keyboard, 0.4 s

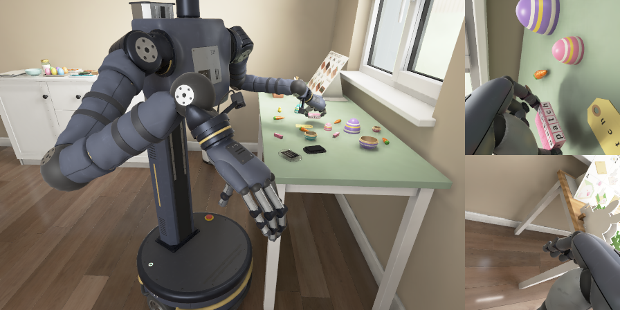R 30 305 393, 0 100 0, 81 0 -59, 96, tips 15 -12 123, 21 106 124, 4 106 125, -13 107 122, -28 104 102. L 409 431 1333, 8 76 65, -99 0 13, 35, tips 15 -12 124, 15 -79 125, 6 -45 63, -10 -43 56, -22 -42 51. Base. Camera 472, 0 44 90, 100 0 0

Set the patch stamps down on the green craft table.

L> d4 f23 w4 x15 thumb -1 11 2 index -2 -10 2
